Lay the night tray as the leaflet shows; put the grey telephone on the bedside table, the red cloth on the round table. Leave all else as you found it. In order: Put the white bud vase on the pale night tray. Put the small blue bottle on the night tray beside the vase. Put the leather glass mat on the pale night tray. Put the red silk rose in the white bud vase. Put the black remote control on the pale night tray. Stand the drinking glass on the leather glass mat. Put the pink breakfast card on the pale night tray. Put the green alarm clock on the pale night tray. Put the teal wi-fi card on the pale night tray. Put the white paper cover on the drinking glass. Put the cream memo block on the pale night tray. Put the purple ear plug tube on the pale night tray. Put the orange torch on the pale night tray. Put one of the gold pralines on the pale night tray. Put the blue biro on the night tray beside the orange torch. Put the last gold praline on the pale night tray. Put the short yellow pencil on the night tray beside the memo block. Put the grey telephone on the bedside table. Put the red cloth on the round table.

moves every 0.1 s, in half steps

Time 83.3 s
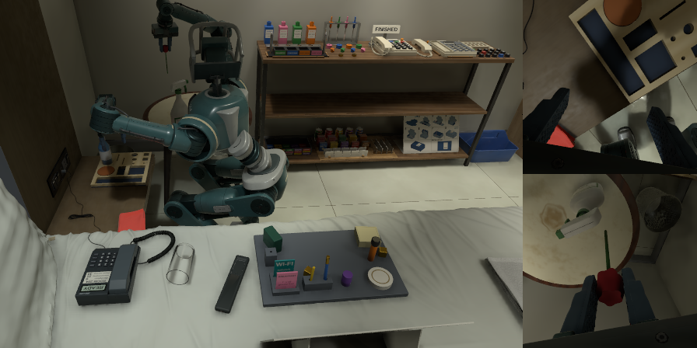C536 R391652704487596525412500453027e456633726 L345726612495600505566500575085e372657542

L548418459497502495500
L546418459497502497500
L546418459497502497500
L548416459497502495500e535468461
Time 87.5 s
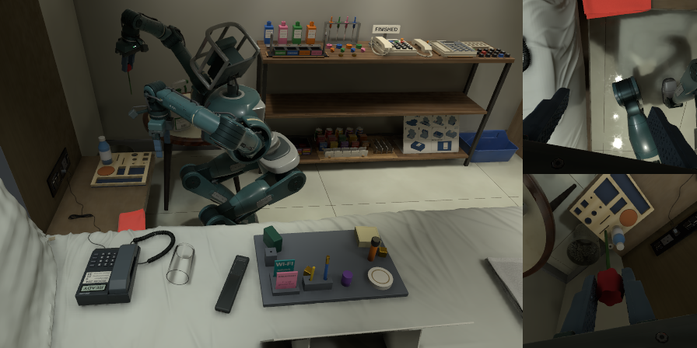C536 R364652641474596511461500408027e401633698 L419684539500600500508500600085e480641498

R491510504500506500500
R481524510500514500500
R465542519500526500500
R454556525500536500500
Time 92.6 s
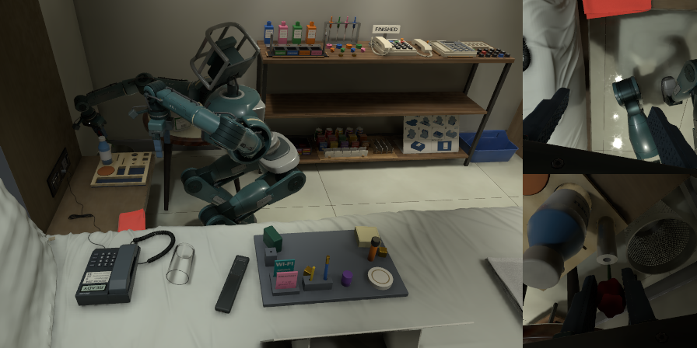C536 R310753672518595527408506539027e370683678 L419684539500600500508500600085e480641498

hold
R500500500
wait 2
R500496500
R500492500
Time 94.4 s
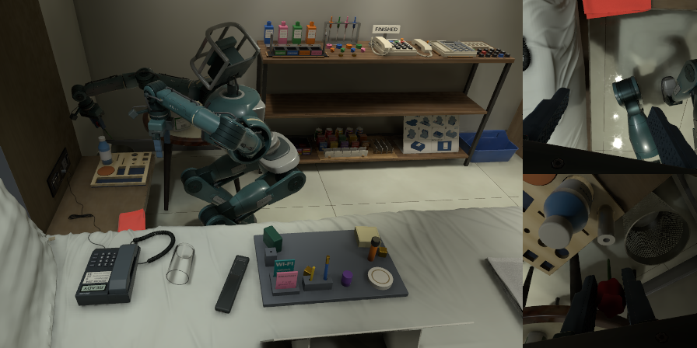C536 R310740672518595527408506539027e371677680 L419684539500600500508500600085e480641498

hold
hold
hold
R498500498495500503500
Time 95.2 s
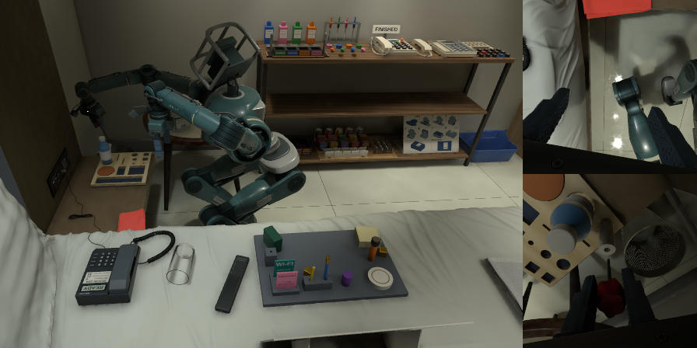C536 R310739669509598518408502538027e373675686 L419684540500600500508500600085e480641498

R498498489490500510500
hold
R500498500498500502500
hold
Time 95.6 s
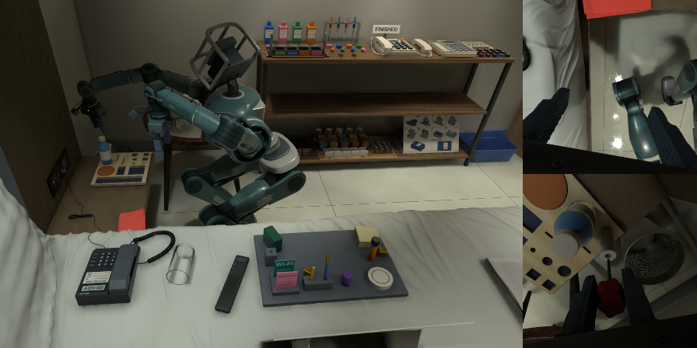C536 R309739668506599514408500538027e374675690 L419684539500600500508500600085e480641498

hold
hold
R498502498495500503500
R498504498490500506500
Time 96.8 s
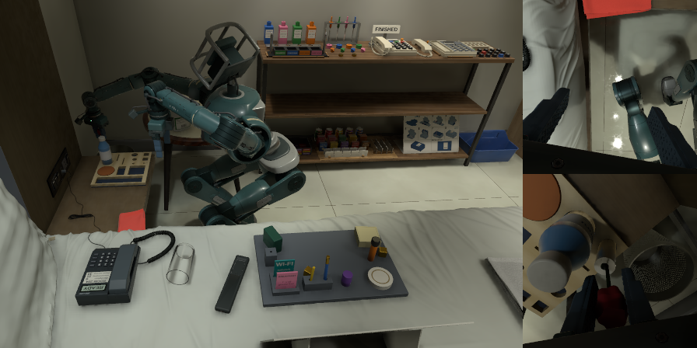C536 R309754668504599510408500538027e374680691 L419684540500600500508500600085e480641498

R500516498500500500497
R500512500498500500509
R495506503495500497500
R492502507493500492500
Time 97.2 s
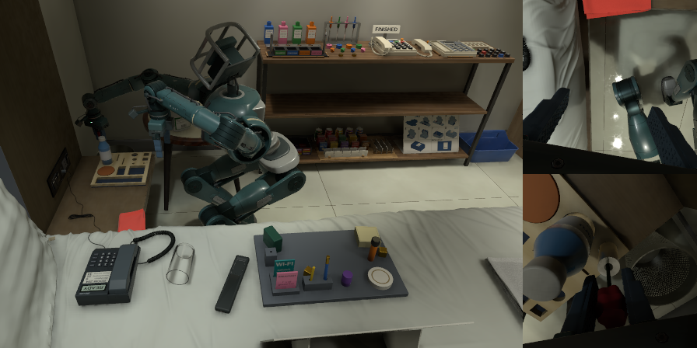C536 R309756668504600508408501539026e374682691 L419684540500600500508500600085e480641498

hold
hold
hold
hold
R500500500500500500512
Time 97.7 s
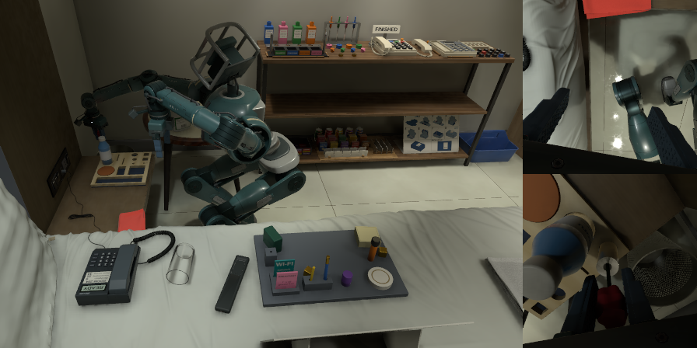C536 R308756669507600507408504538027e373683689 L419684540500600500508500600085e480641498

hold
hold
hold
hold
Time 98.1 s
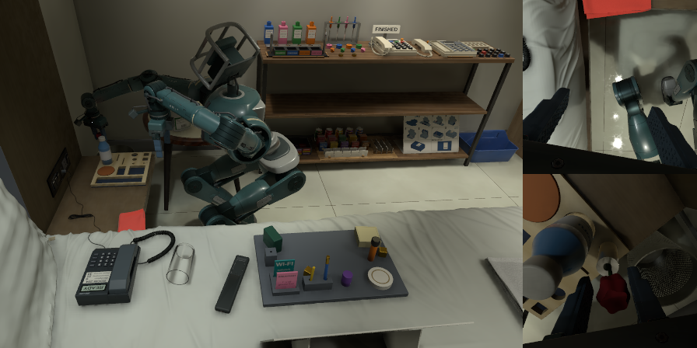C536 R308756669507600507408504538039e373683689 L419684540500600500508500600085e480641498

R500494500
R500488500
R500474502
R502460500
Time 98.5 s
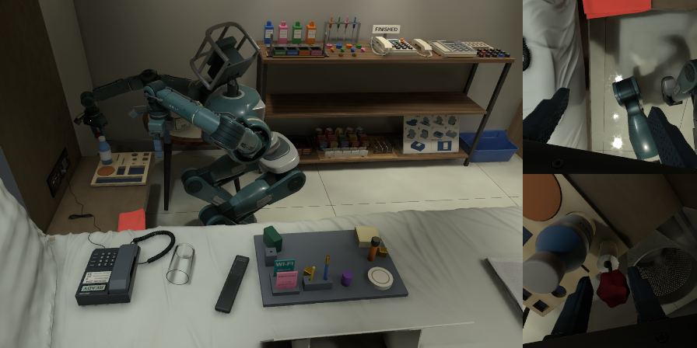C536 R308754669507600507408504538039e374682690 L419684540500600500508500600085e480641498

R503442497500496502500
R510430494501492504500e510460519
R524426485501482504500
R541428472501472504500
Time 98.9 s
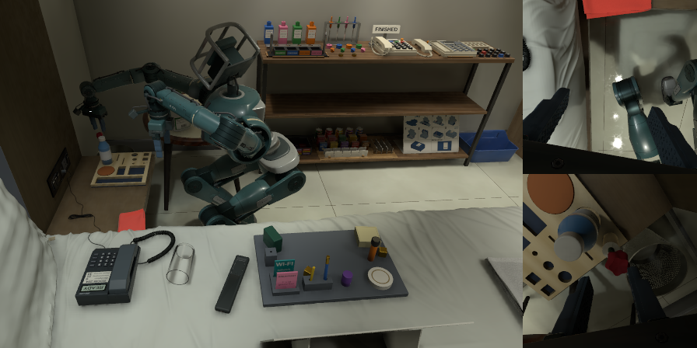C536 R311740667504600507405501532039e376674694 L419684539500600500508500600085e480641498

R556434459502464502500
R568438450502458500500
R573442446500454500500
R576444445500452500500e517476518
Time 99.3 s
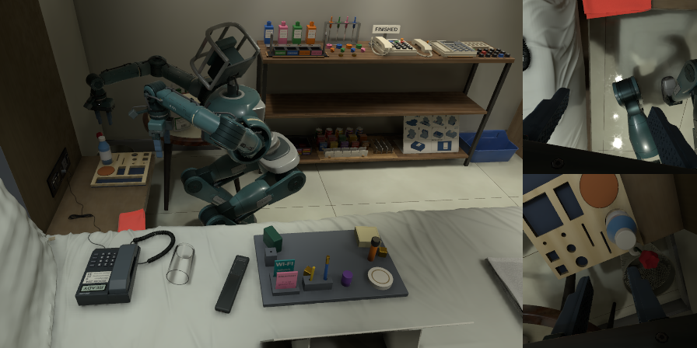C536 R324726657499600508400499502039e381669702 L419684539500600500508500600085e480641498

R576442443500452498500e516472512
R578442443500452498500
R578444445500454498500
R576444445500454498500
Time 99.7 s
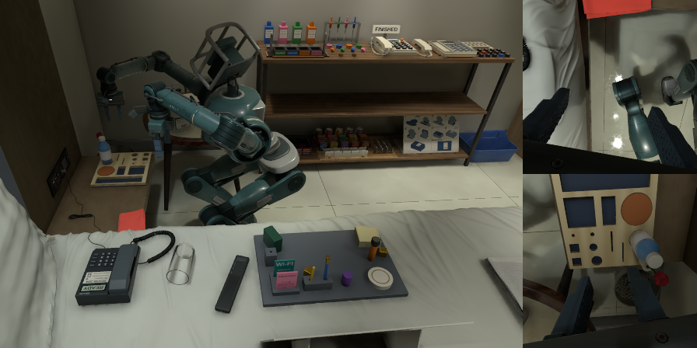C536 R341714646496600508405499467039e384664704 L419684540500600500508500600085e480641498

R576442443500452498500
R576442443500452498500e502466482
R576442443500454498500e503462478
R576442443500454498500
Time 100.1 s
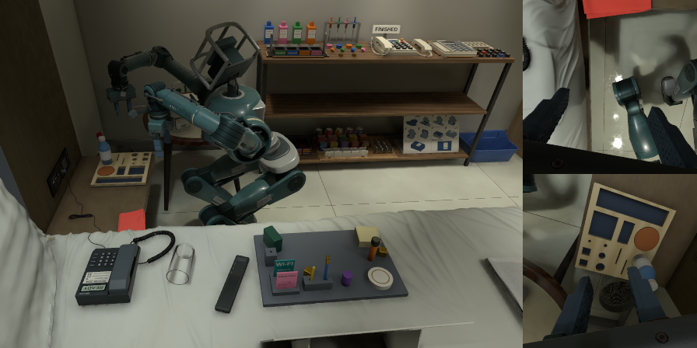C536 R357701634494600507422500437039e385657700 L419684540500600500508500600085e480641498

R576442443500454500500
R576444445500454500500
R571448448500456498500
R561454454500462498500
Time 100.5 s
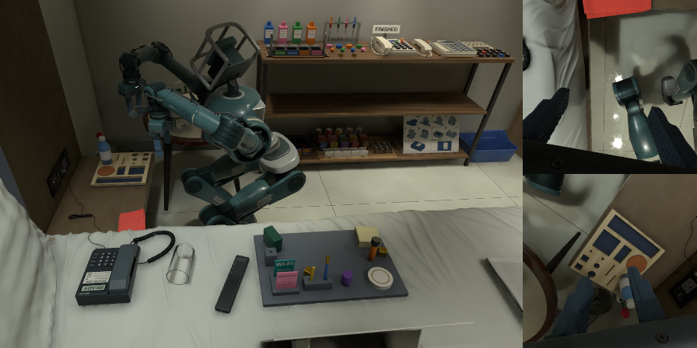C536 R373689622492600505448500415039e385650693 L419684539500600500508500600085e480641498

R547464465498472498500
R529478478498482498500e506480483
R515490489500492500500
R505496497500498500500
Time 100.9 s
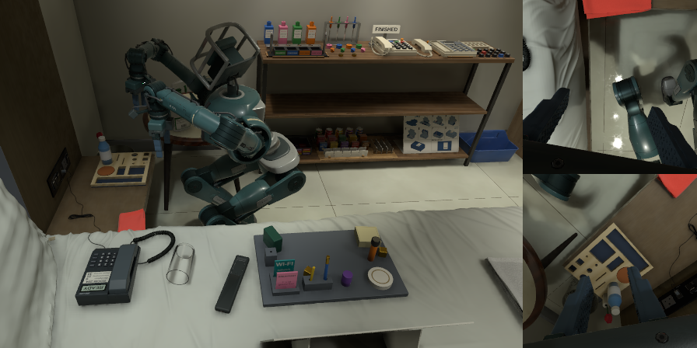C536 R380684617492600503461500408039e386645688 L419684540500600500508500600085e480641498

R500500500
hold
B500500501
B499502510
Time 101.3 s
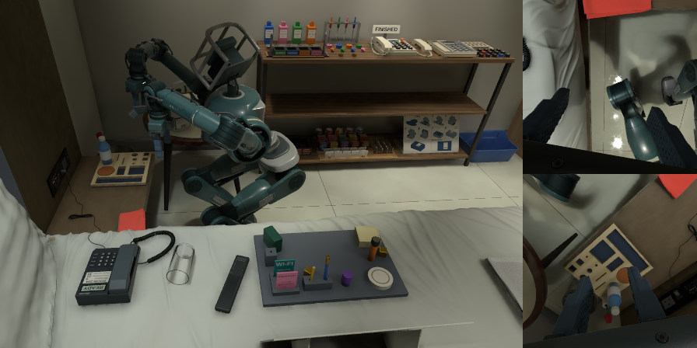C536 R380683617492600503462500408039e385645688 L419684539500600500508500600085e480641498

B498506526
B497509543
B495512556
B494513564
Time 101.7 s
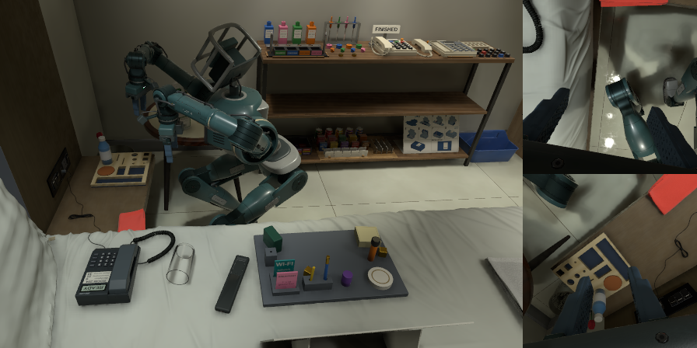C536 R383683606492600503470500405039e381645674 L428684532500600500499500600085e496641496

B494514565
B495512559
B497510546
B498506530
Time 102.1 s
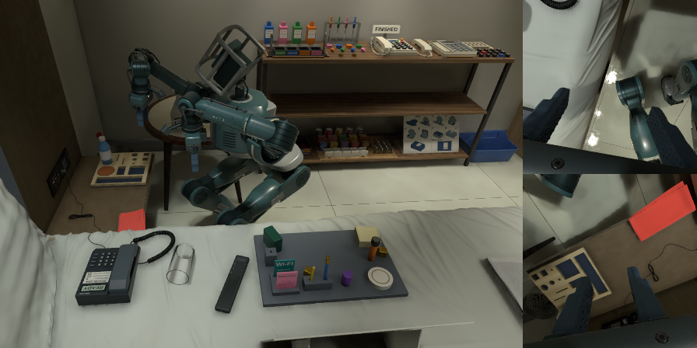C536 R392683582492600501489500401039e376645652 L451684519500600500479500598085e521641496

B499502514
B502499512
B506497525
B509495544
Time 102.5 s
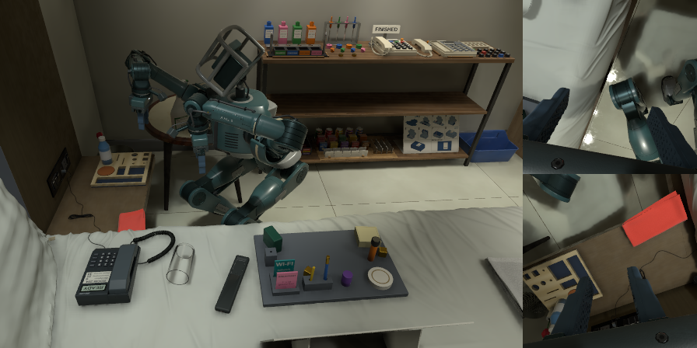C536 R393683576492600501495500400039e374645645 L455684516500600500474500596085e527641498

B511494558
B513493564
B513493564
B512494558
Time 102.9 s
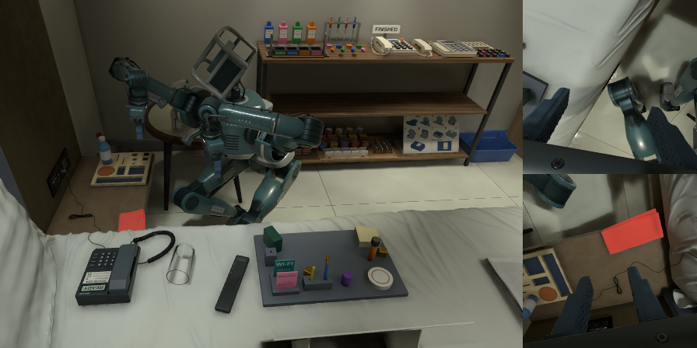C536 R395683558492600499513500401039e364645622 L467684510500600500457500590085e541641504

B509496546
B506497530
hold
hold
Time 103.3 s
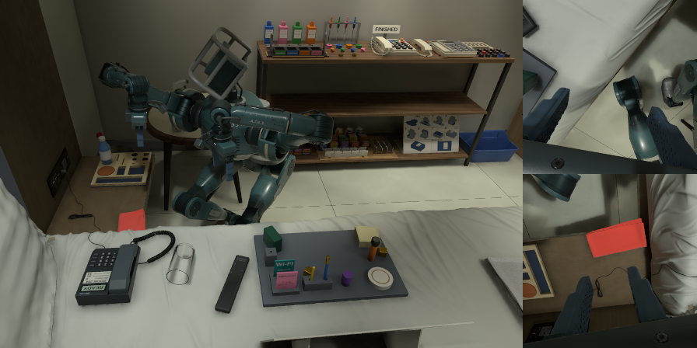C536 R397683548492600498523500403039e360645609 L474684507500600500448500586085e548641509

hold
hold
hold
L503508488500496500497
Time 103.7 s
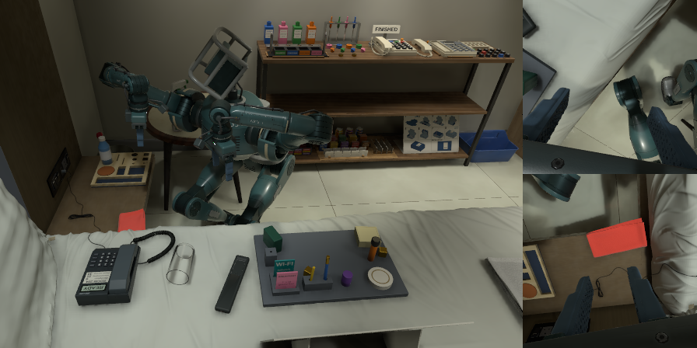C536 R397683548492600498522500402039e360645609 L474684507500600500449500586085e548641509

L506518473500492500497
L508530453500484500497
L512540437500478500500
L515550421500474500497
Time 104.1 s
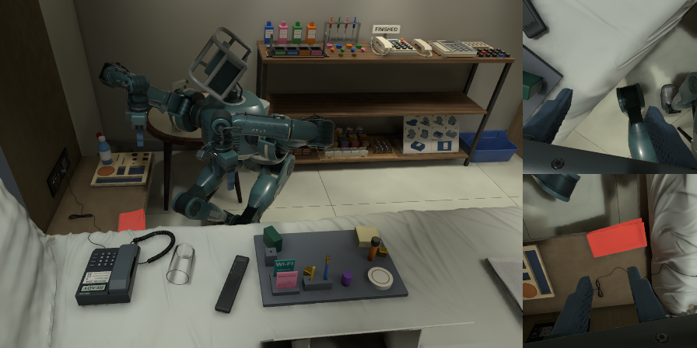C536 R397683548492600498522500402039e360645609 L475690498500600500440500580079e549645507

L515556413500472500500
L516558409500472500497e503526486
L518558410500472500500e501522488
L517556412498470500497
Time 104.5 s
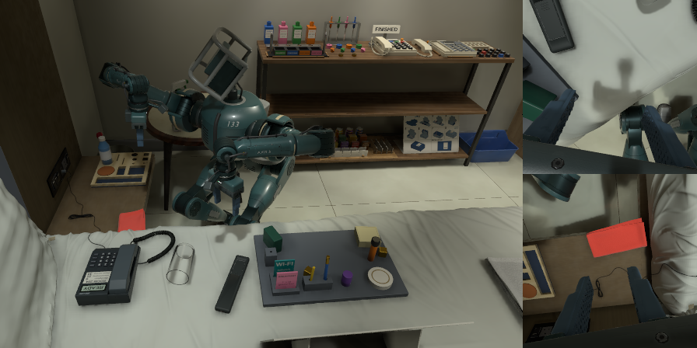C536 R397683548492600498522500402039e360645609 L479700482500600500426500567073e550651503

L516558409498470500500
L516558409500472500497
L515558411500472502500
L515556411498470502497
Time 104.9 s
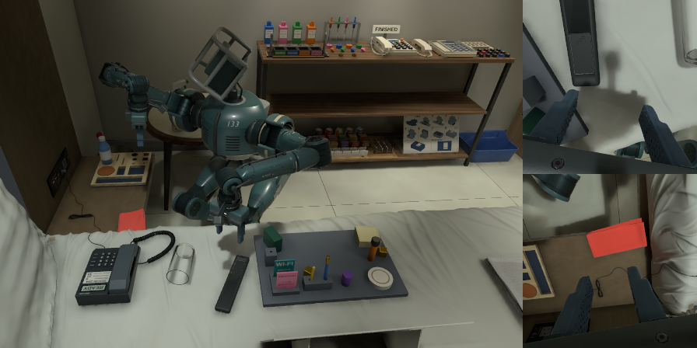C536 R397683548492600498522500402039e360645609 L483714460500600501412500547067e547658499

L515554411498470500500e467526481
L514552417498474500497e461522481
L512548427498478500500
L508534446500482500497
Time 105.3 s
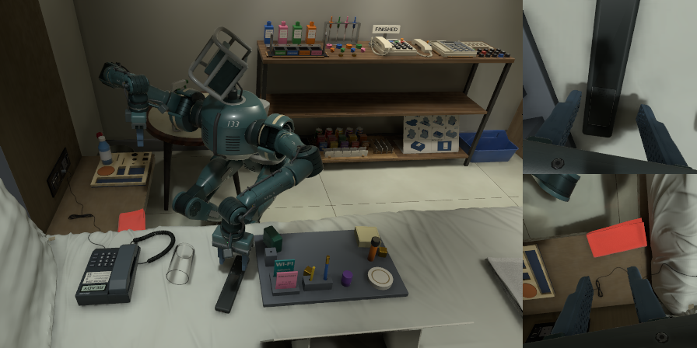C536 R397683548492600498522500402039e360645609 L487726442501600500404500529061e540663495

L504522464500488500500
L500508482498494502496
hold
L500500500
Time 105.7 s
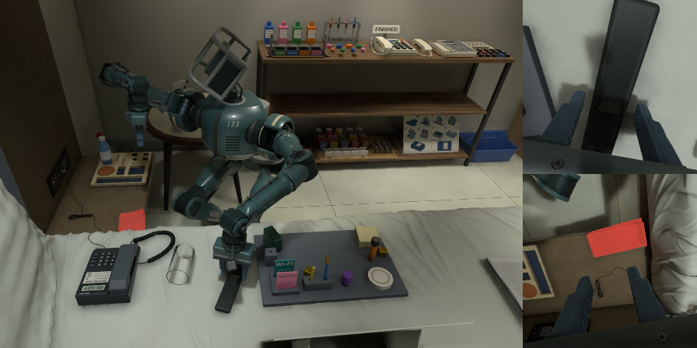C536 R397683548492600498522500402039e360645609 L488729437500600500403500523054e537666494

hold
L500502500
L498510500500502502500
L496520501
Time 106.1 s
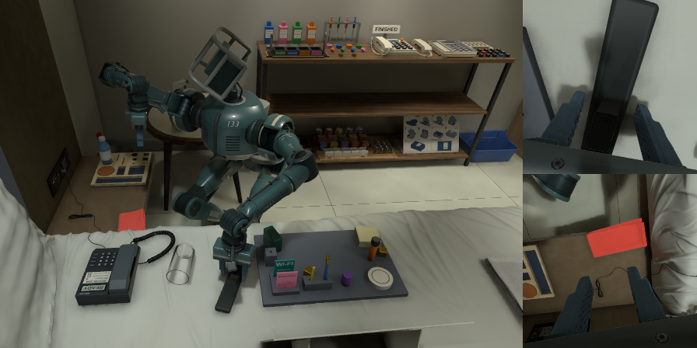C536 R397683548492600498522500402039e360645609 L487730437499600500403499524054e537666494

L496528501502502502500
L498528502
L500522500
L500514500
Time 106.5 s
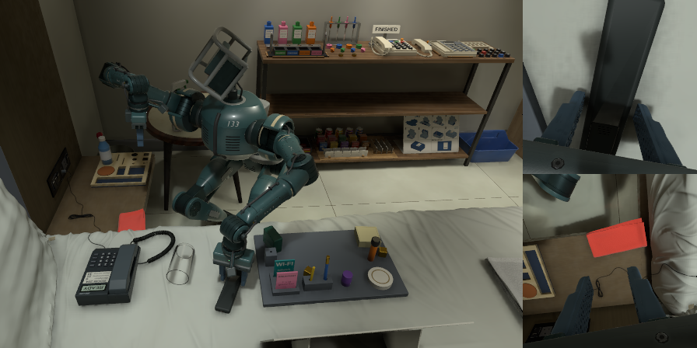C536 R397683548492600498522500402039e360645609 L487735438498600500403498525054e537669493

hold
hold
hold
R500500500500500500524 L500500500500500500495
hold
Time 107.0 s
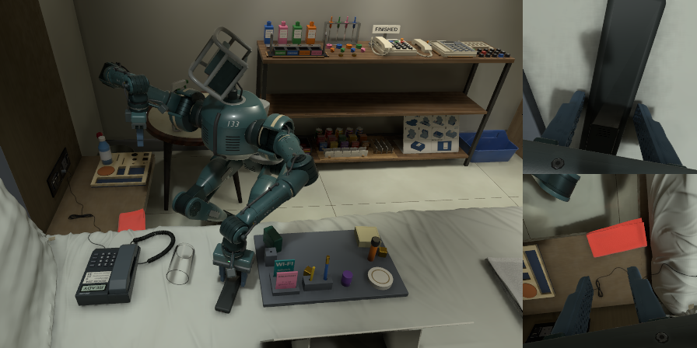C536 R397683548492600498522500402039e360645609 L487736438498600500403498525054e537669493

L500500500500500500495
hold
L500500500500500500495
hold
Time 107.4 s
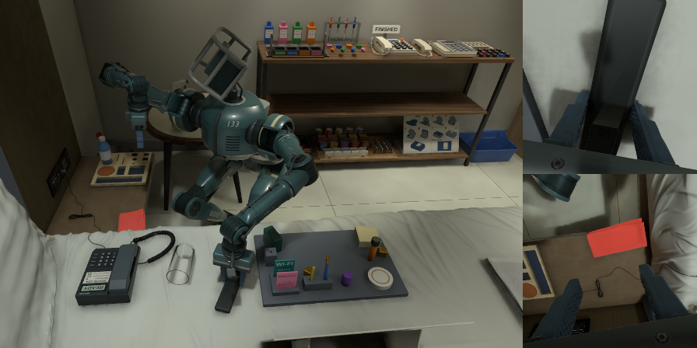C536 R397683548492600498522500402063e360645609 L487736438498600500403498525045e537669493

L500500500500500500495
hold
L500498500
L500494500
L500480500
L500464500
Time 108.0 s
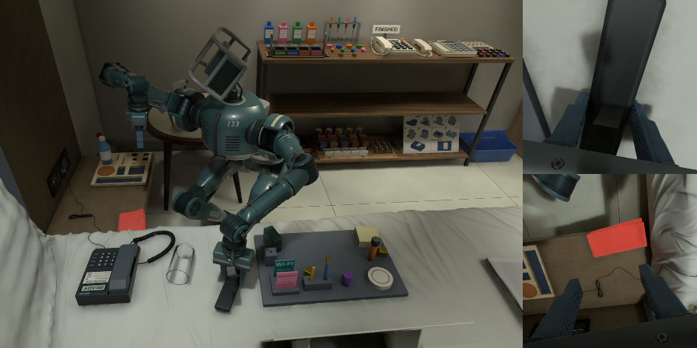C536 R397683548492600498522500402063e360645609 L487733438498600500403498525045e537669493

L498448500498502502500e501474506
L496430501e502466511
L490422506495506505500e510466512
L485424513488514508500e523468515
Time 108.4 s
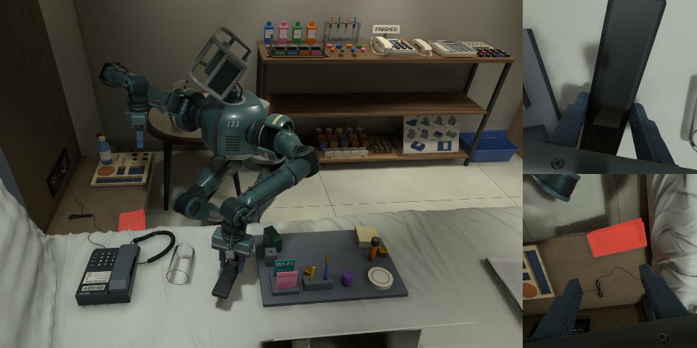C536 R397683548492600498522500402063e360645609 L486719438496600497404497528045e538662495

L477434522483522513500e539472519
L467444528478530518500
L465452529473534521500
L462454533473534523500
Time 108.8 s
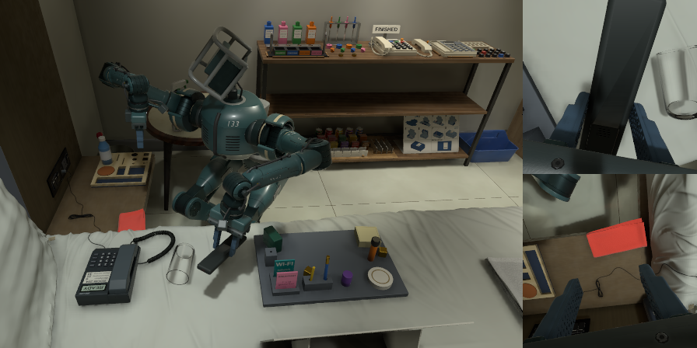C536 R397683548492600498522500402063e360645609 L479707444481596481414492550045e548658499

L460454534473534523500
L460454534473534523500
L459452536473534521500
L459452536473536521500e533502516
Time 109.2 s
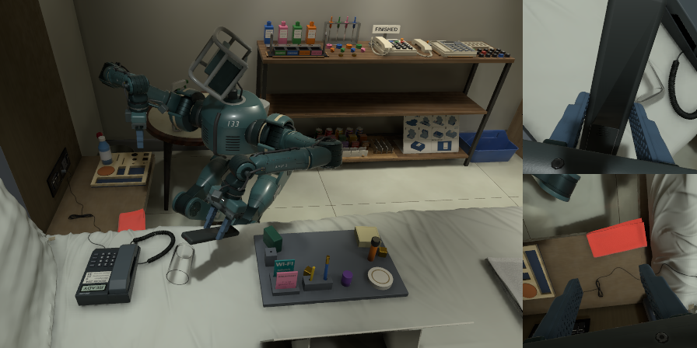C536 R397683548492600498522500402063e360645609 L471698451463588471428492569045e557659503

L459452536471536522500e531504515
L461454537473534523500e530510513
R505500497498498498500 L461452538473536523500e525514509
R510498492498496491500 L461452538473536523500e521512509
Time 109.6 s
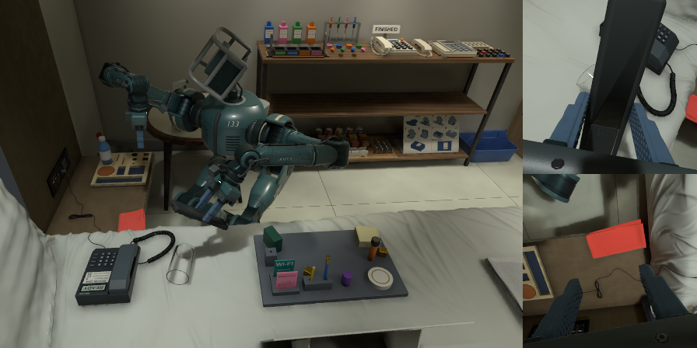C536 R398683548493600498523499403063e360645609 L461687459439571466453501588045e563661505

R520496484496490483500 L460450540473534523500
R532492474491486474500 L460450540473534523500
R542490468489482465500 L460452540473536521500
R547488463488480461500 L462452541471536520500
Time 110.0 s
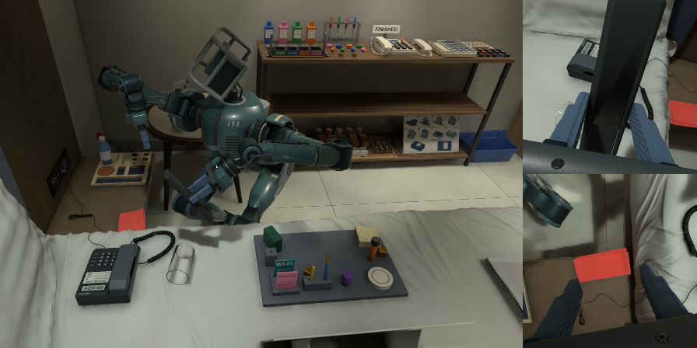C536 R405682542515599492532488406063e359648607 L453676468421554472476515596045e566663506

R547482461485480458500 L462450543471534522500
R546476459483480457500 L464450543473534523500
R540470458481482457500 L463450545473536523500
R536464457479484456500e490526490 L464450543473536523500
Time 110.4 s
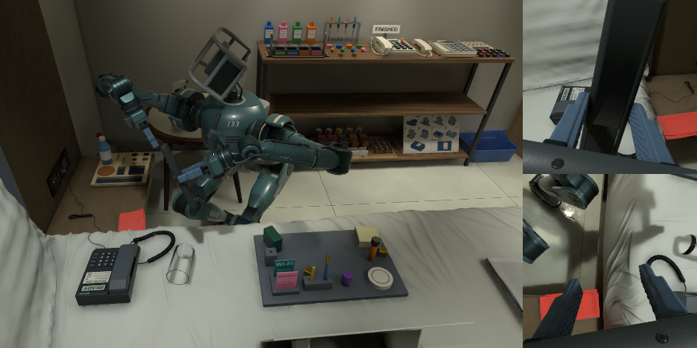C536 R415676533547587485537465414063e356655604 L445666477408535484497533594045e566666505

R530458457477488456500e489528494 L463450545473536523500
R524454458475490456500e490532492 L465452546473536523500
R516452456475492456500 L465452546471534522500
R507446457475496458500 L467452546471534522500
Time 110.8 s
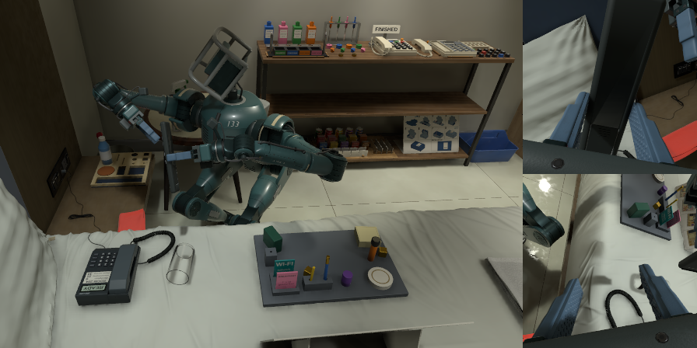C536 R419666524573563475527440425063e354661601 L437655487402519503513553584045e561670501

R498442454472500459500 L467452546471536522500
R489442455470502459500e491554484 L469452546471536522500e451524473
R479442454470506459500e493566478 L469452546471536522500e444522473
R469442454472510459500e495570476 L469452546473534523500
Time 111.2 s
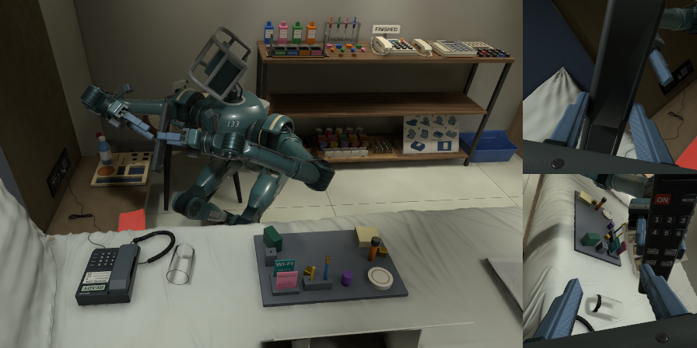C536 R416653514587532462504420440063e353672598 L430645497404507527523572565045e550675495

R461444455474512461500e500566473 L470456545473534523500e426530475
R458450460475512464500e506562475 L474460541475530519500e425526479
R462458467480510471500e509550477 L481468533480524516500e434526485
R474470478486508481500e506536481 L487476524485518511500e446518492
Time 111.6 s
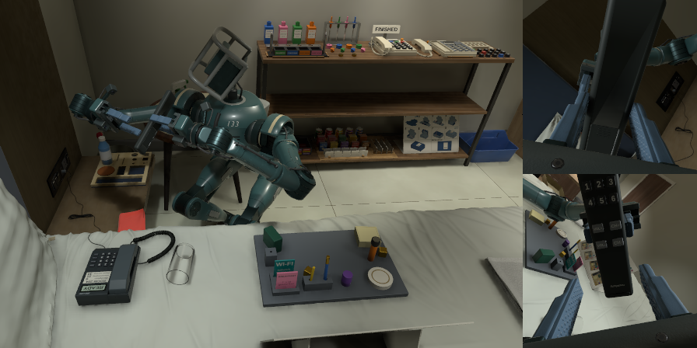C536 R409644507588507453481414453063e353685592 L425638504410501544525584548045e535680491

R487482487492504488500 L493488513492510507500
R493492492497502495500 L497494505497504503500
hold
hold
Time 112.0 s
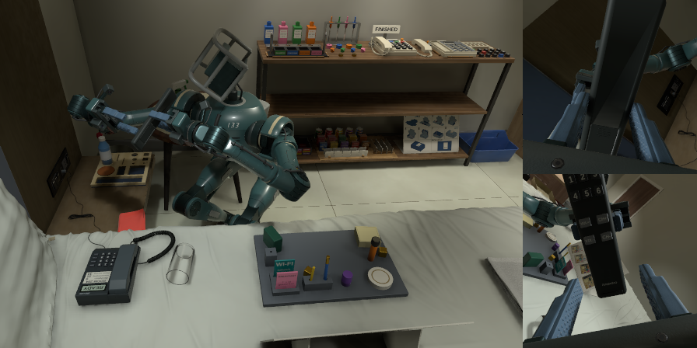C536 R407641505587500451476413456063e354687591 L424636506412500548524586544045e531682490

hold
hold
R511504498500500498500
R522506495
R533506491501500496500
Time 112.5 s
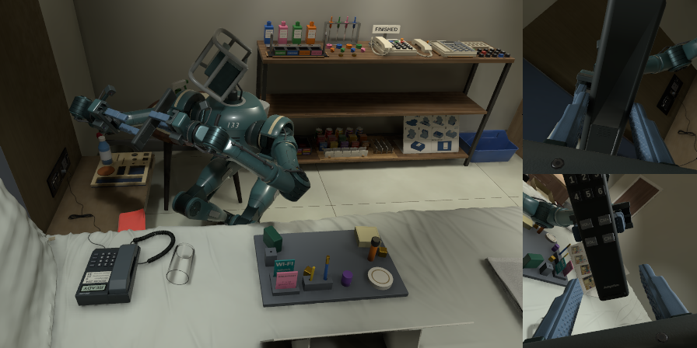C536 R408642505587500451475414456063e354687590 L424636506412500548525586544045e531682491

R538506488501500496500
R534506487501500496500
R525502489
R521500490
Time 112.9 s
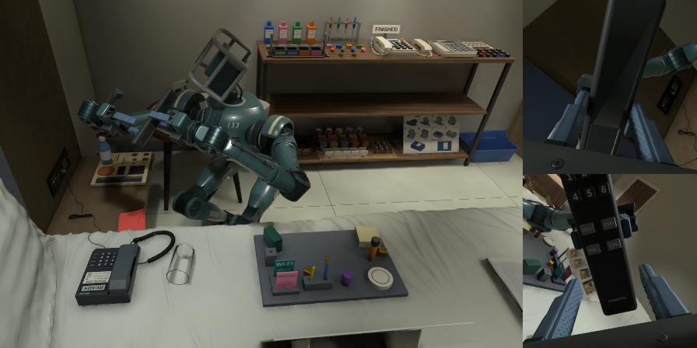C536 R416643502587498451473415455063e356689588 L424636506412500548525586544045e531682490

R521498490
R514500491
R510500494
R505500497
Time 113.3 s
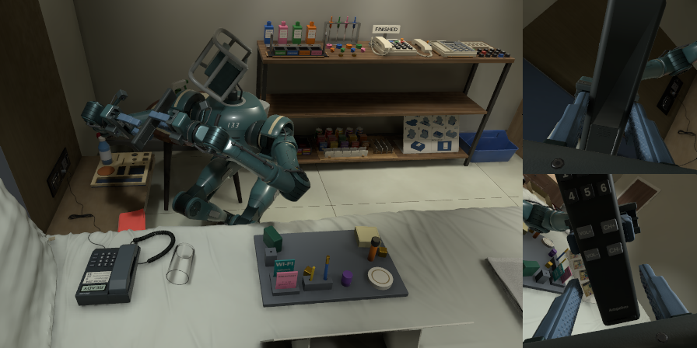C536 R419643500587498451473415456063e357688586 L424636506412500548525586544045e531682491

hold
hold
hold
R500500500502498500500
hold
